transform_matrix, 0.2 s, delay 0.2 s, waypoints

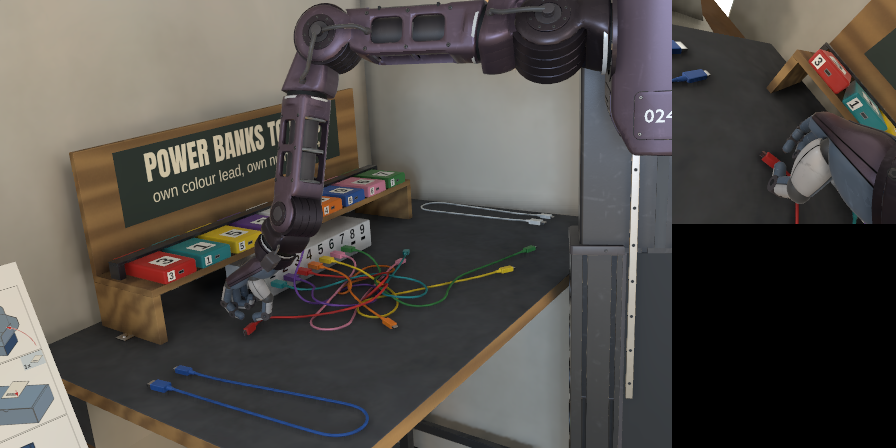R 121 -622 857, 0 0 -100, -14 -99 0, 7, tips 15 25 90, 15 54 91, 5 36 62, -9 34 55, -18 33 49. Base. Camera 1087 -154 1322, -91 -29 -29, -28 96 -9
matrix: 0.991 -0.136 0.003 0.121 -0.136 -0.991 0.000 -0.622 0.003 0.000 -1.000 0.857; gripper: 0.007; thumb: 0.015 0.025 0.090; index: 0.015 0.054 0.091; middle: 0.005 0.036 0.062; ring: -0.009 0.034 0.055; little: -0.018 0.033 0.049
base: 0.000 0.000 0.000

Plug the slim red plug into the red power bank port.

matrix: 0.991 -0.137 0.002 0.123 -0.137 -0.991 -0.001 -0.621 0.003 0.001 -1.000 0.837; index: 0.015 0.053 0.091; middle: 0.005 0.036 0.063
